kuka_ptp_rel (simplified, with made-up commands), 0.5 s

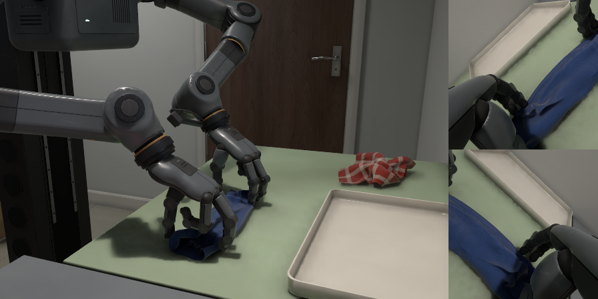R joints -9 50 -29 117 13 -51 41, 469 -271 23, -1 0 -100, 100 9 -1, 78, tips 17 0 124, 28 94 125, 6 94 125, -13 40 67. L joints 65 28 -106 104 18 -67 110, 462 -66 22, -1 0 -100, -99 16 1, 66, tips 16 -5 123, 27 -88 125, 6 -88 124, -13 -40 66. Torso joints 725. Base. Camera 739 -838 333, -35 90 -26, 93 37 0

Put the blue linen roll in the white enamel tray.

R: PTP_REL {A1 0.04, A2 -0.57, A3 -0.40, A4 -0.81, A5 -0.61, A6 0.51, A7 0.01}
R: GRIP(77.8)
L: PTP_REL {A1 -0.42, A2 -0.19, A3 -0.18, A4 -0.62, A5 -0.42, A6 0.37, A7 0.08}
L: GRIP(65.4)
